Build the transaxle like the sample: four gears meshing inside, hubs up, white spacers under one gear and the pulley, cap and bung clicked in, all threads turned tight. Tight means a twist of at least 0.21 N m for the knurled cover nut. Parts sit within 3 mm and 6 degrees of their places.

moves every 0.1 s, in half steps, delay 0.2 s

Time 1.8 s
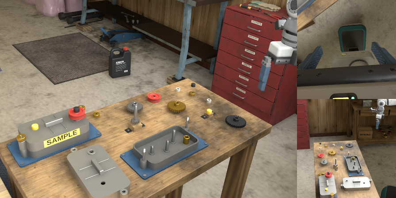C531 R603607451500600500598500521110e640542365

hold
B502500501
B509500504
B517500508
B526500514
B534501521
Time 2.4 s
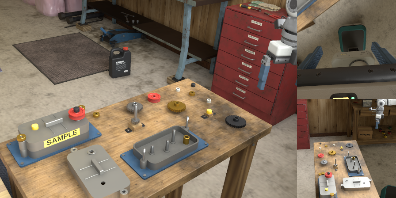C531 R602606453500600501598500521110e640542367

B541501526
B547501530
B551502532
R497500501 B553502535
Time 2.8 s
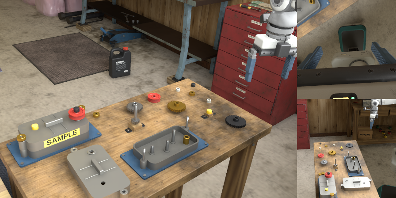C531 R595606466500600500597500524110e636542379

B553502535
B552503534
B550503533
B546504529
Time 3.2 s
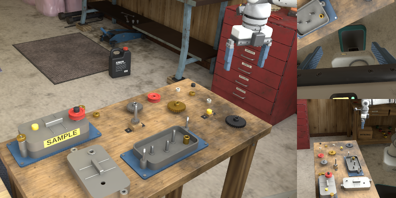C531 R583606484500600500595500531110e630542400

B539504524
B531504518
R503500497 B523505509
R503500499 B515506501
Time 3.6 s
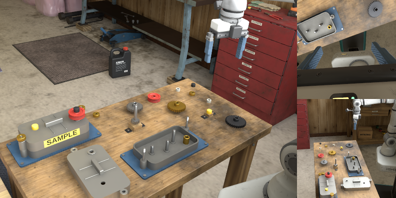C531 R569607497500600500592500538110e623542418

hold
hold
hold
hold
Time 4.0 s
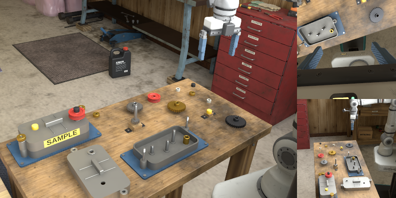C531 R566607501500600500592500540110e620542424

hold
hold
hold
R509514504500506500460 B500500500
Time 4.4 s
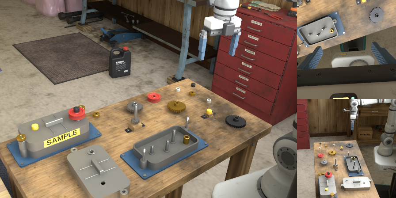C531 R566607501500600500592500540110e620542424

R519530512500514500460
R530552521500524500460
R540566523500530500460
R548576526500534500460
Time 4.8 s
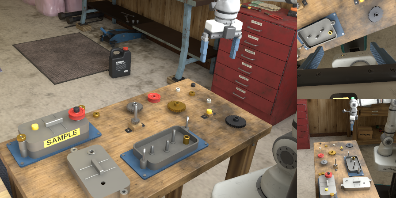C531 R569611503500600500594500534100e620542424

R548580531500536500460
R550584531501538498466
R550582530501538498500
R550582530500538500500
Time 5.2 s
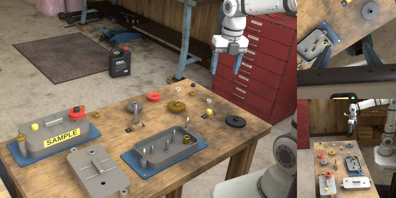C531 R578627508500600500600500510070e618542427

R550582530500538500500
R550582530501538498500
R549582529503536499500
R548582531503536499500
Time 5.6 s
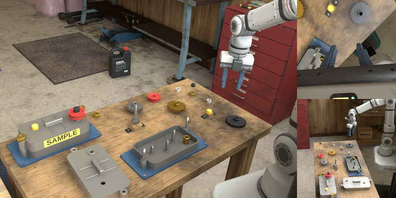C531 R589644515500600499598500482044e616543434

R547584528500538500500
R543584527500536500500
R538582522500534500500
R528568516501528498500
